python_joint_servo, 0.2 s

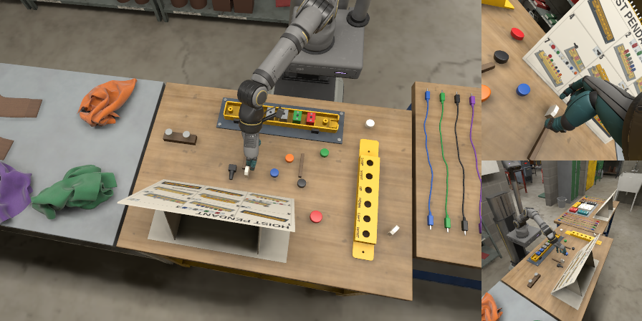R joints 3 44 -29 58 41 51 -37, 647 -151 78, -1 0 -100, 100 0 -1, 31, tips 13 9 105, 13 68 105, 5 37 63. Torso joints 389. Base. Camera 1037 -61 1035, -37 -12 -92, -16 98 -7
arm.servo_j([0.055, 0.768, -0.511, 1.017, 0.718, 0.889, -0.647])
arm.gripper.move(0.031)
arm.move_thumb(0.013, 0.009, 0.105)
arm.move_index(0.013, 0.068, 0.105)
arm.move_middle(0.005, 0.037, 0.063)
torso.move(0.389)
base.move(0.000, 0.000, 0.000)

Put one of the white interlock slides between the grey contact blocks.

arm.servo_j([0.137, 0.913, -0.482, 0.843, 0.750, 0.901, -0.644])
arm.gripper.move(0.032)
arm.move_index(0.013, 0.070, 0.105)
arm.move_middle(0.005, 0.037, 0.062)
